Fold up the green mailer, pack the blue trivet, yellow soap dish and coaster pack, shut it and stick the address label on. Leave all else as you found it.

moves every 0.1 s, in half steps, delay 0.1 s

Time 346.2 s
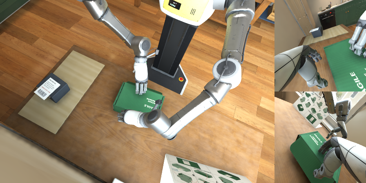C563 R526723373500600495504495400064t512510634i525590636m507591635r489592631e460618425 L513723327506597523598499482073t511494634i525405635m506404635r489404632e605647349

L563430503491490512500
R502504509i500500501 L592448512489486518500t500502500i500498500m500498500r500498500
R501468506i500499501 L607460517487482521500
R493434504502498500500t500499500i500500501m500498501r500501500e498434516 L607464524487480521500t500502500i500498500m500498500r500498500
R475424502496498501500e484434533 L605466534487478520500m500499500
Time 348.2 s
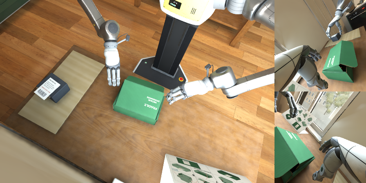C563 R490702372503595470510470405082t511502634i525600636m507600636r488600631e436616466 L566699345467594491590534525081t511498634i525400635m506400635r489399632e679616357

hold
R521498507494502499500i500501500r500499500 L465506473506514493500i500501500m500501500
R543498510488502499500t500502500i500497500m500497500r500498500 L431512444509528488500t500497500i500503500m500503500r500503500
R551502510488502499500t500503500i500499500m500499500 L416514430514534485500t500496500m500501500
R551502508488502499500t500504500i500499500m500499500r500497500e507528471 L416514430513534487500t500500499i500501500m500501500r500500499
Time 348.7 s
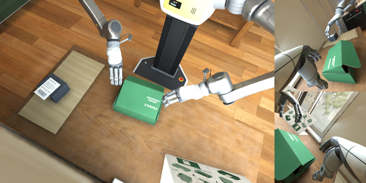C563 R496702373503594465509465407080t511503634i525599636m506599636r488599631e436621464 L557702338472596500595527515079t511497634i525402635m506402635r489401632e670627352

R551500510488502499500t500501500i500500499m500498500 L415512436513532487500t500498500i500502500m500503500r500502500
R555498511488502499500t500502500i500497500m500496500r500497500 L412514446512530486500t500498500m500501500r500502500
R553498513488502499500t500502500i500496500 L405522469510524484500t500495500i500503500m500502500
R551500510488502499500t500504500i500498500m500499500r500497500 L400534490509518481500t500499500i500501500
R553502511488502499500t500500499m500499500r500499500e518542461 L397540502505514479500
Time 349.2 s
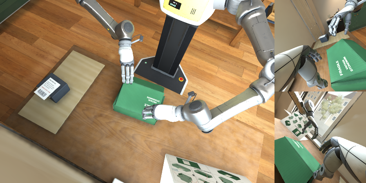C563 R510702374503589455506455411073t511506634i525596636m506595636r489595631e438630456 L534708325488598519599514491072t512493634i525405635m506404635r489403631e635639344

R553502511488502499500t500503500i500497500m500497500r500498500e520540460 L397544508505512479500
R553502511488502499500t500503500i500498500m500498500e520540462 L417558513503510480500
R551504508490502500500t500505500i500497500r500498500 L443572515501506486500
R547512503492502500500t500501500i500498500m500498500 L477584517499502494500
R542520496494500501500t500503500i500497500 L502584519
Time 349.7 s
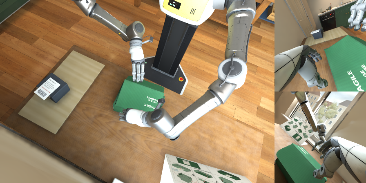C563 R523703376503584446504446416066t512511634i525593635m506593636r489593631e444641446 L513723327506597525598499481073t511494634i525405635m506404635r489403631e604651350

R535532490t500499500i500499500 L512556519
R528536486498500500500e525534473 L512520519
R512536484e517522481 L507500514
R500532484 L504498507
R495524485
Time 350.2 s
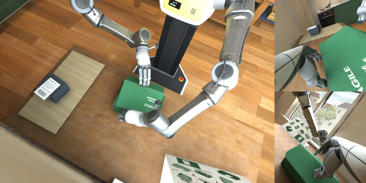C563 R529712372502583444504444417064t512511634i525591635m506591636r489592631e449650441 L514733331506597524598499481073t511494634i525405635m506404635r489403631e606654350

R493516486
R494510484
R493508480
R494504480
R494500480e502490492 L501498502
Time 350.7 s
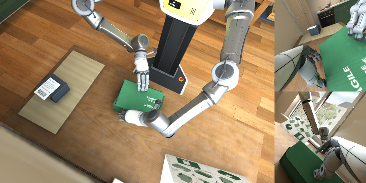C563 R527716367503583444504444417066t512509634i525591635m506591636r489592631e450651441 L514733331506597524598499481073t511494634i525405635m506404635r489403631e606654350

R494492482
R495484485t500503501
R497480489t501504501
R498480491 Li500499500
R496480491t501506500
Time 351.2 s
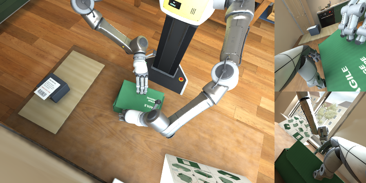C563 R526713363503583444504444417069t511507634i525591635m506591636r489592631e449647440 L514733331506597524598499481073t511494634i525405635m506404635r489403631e606654350

R496480491t501507500
R497482489t501508500e499480494
R497484487
R497484487t501506500 Lt500499500
R497488487t501506500
